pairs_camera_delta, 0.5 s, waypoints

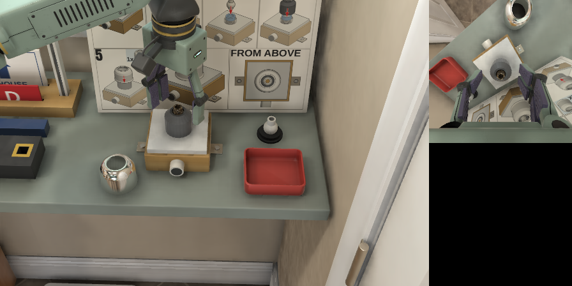R -61 -63 871, -2 70 71, -81 -42 40, 72. Camera 691, 1 -69 -72

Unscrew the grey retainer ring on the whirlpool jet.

position x=+0 y=+20 z=+22 rotation rx=+0.4 ry=+0.0 rz=-0.2
